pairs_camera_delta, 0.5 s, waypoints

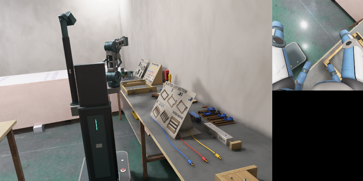R -242 -263 2051, -29 80 52, 92 8 39, 158, tips 0 -119 142, 93 0 158, 0 58 157, -41 0 158. Base. Camera 597, -7 -97 -25

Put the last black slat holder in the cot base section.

position x=+0 y=+0 z=+0 grip=-1 thumb thumb_x=+0 thumb_y=+0 thumb_z=+0 index index_x=+0 index_y=+0 index_z=+0 middle middle_x=+0 middle_y=+0 middle_z=+0 ring ring_x=-1 ring_y=+0 ring_z=+0 | base forward=-164 left=+4 turn_left=-2.6
